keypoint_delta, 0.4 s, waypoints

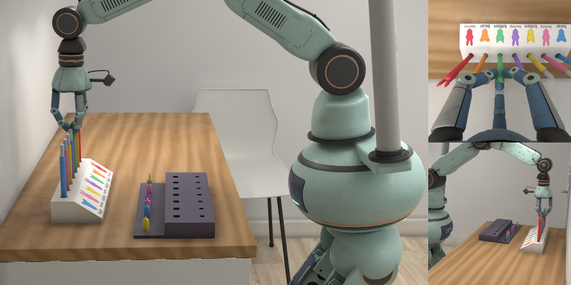R -337 389 1600, -1 100 0, -43 0 -90, 7, tips 0 -11 146, 11 6 146, -10 5 146. Base. Camera 558, 0 26 97, 100 -2 0

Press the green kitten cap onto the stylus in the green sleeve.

R500511500497500493503500507t500509495i487493493m514494492
